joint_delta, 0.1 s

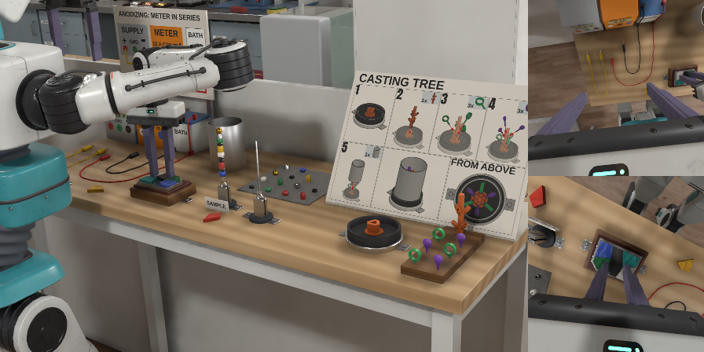R joints 101 46 -100 125 95 -84 -117, 355 -159 55, -1 0 -100, -26 96 0, 31. L joints 118 33 -80 92 -64 112 -114, 415 148 299, 0 0 -100, 0 -100 0, 128. Torso joints 361. Base. Camera -844 -1363 658, 75 56 -35, 58 -81 -6

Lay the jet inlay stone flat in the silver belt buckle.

R500500500500500500500509
